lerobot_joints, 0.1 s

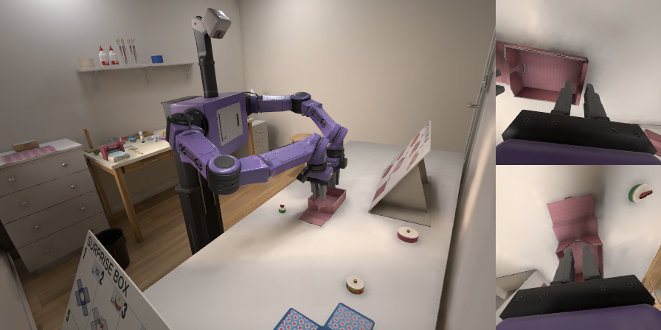R joints 69 33 102 94 -74 -99 13, 518 -70 76, 4 17 -98, -97 24 0, 19. L joints 90 21 75 79 -60 -90 70, 550 65 66, 0 0 -100, 24 97 0, 25. Torso joints 750. Camera 666 -903 552, -43 82 -37, 90 43 -9
{"right_j1.pos": 69.2, "right_j2.pos": 32.9, "right_j3.pos": 102.4, "right_j4.pos": 94.4, "right_j5.pos": -74.0, "right_j6.pos": -98.9, "right_j7.pos": 13.5, "right_grip.pos": 20, "left_j1.pos": 90.2, "left_j2.pos": 20.9, "left_j3.pos": 75.0, "left_j4.pos": 78.8, "left_j5.pos": -60.4, "left_j6.pos": -89.7, "left_j7.pos": 69.9, "left_grip.pos": 27, "t1.pos": 749.7}

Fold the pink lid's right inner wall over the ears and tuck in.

{"right_j1.pos": 69.0, "right_j2.pos": 34.8, "right_j3.pos": 102.3, "right_j4.pos": 96.0, "right_j5.pos": -74.0, "right_j6.pos": -98.5, "right_j7.pos": 14.0, "right_grip.pos": 20, "left_j1.pos": 89.3, "left_j2.pos": 22.0, "left_j3.pos": 75.9, "left_j4.pos": 79.4, "left_j5.pos": -60.7, "left_j6.pos": -87.7, "left_j7.pos": 68.4, "left_grip.pos": 21, "t1.pos": 749.7}
